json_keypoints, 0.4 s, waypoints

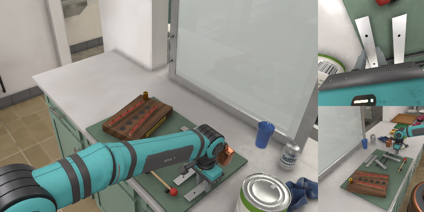R 514 -49 34, 8 0 -100, 12 99 1, 28. Camera -77 -397 865, 58 56 -59, 70 -71 1
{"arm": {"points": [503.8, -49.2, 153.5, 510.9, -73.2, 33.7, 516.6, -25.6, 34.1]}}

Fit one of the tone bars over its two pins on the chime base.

{"arm": {"points": [504.0, -46.7, 176.8, 512.3, -57.3, 57.2, 515.2, -37.0, 57.3]}}
